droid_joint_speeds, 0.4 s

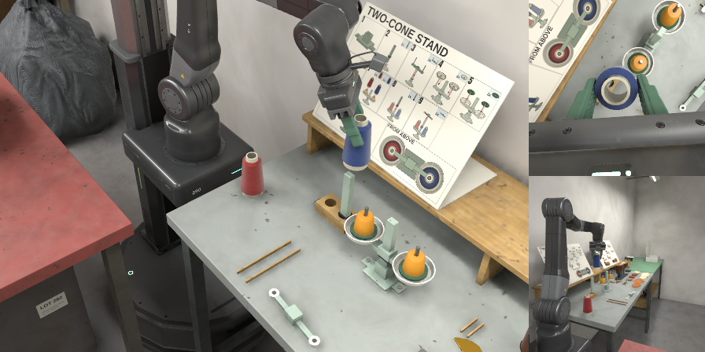R joints -11 18 73 11 68 151, 579 76 1101, 31 25 -92, 61 -79 0, 48. Torso joints 372. Base. Camera 1271 -694 1888, -59 46 -66, 61 79 -1

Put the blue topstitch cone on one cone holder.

[0.08, 0.53, -0.71, -0.09, 0.15, 0.27, 0.65, 0.000, 0.000, 0.000, 0.000]
